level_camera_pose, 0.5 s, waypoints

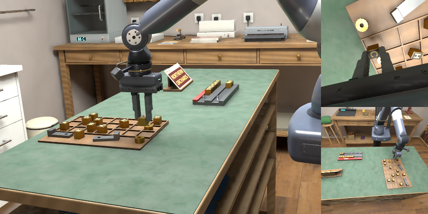R -67 320 1083, 1 100 0, -91 0 41, 23. Base. Camera 1243, -2 26 96, 100 6 0
R483580521501600500409500541023 B500500500

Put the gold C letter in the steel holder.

R498576543501600500402501482000
